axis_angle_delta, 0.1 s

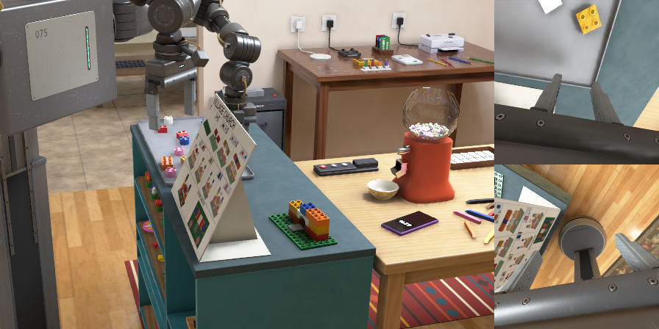R 456 -38 363, 0 0 -100, 0 -100 0, 110. L 265 525 95, 0 0 -100, 72 69 0, 44. Base. Camera 1295 -1184 803, -47 81 -36, 86 51 2

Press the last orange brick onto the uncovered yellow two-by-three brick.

right position: 0.0 0.0 0.0; rotation: 0.04 -1.00 0.01 0.1
left position: -6.3 0.7 -0.4; rotation: 0.07 0.30 -0.95 1.6
base: 0.0 0.0 0.0
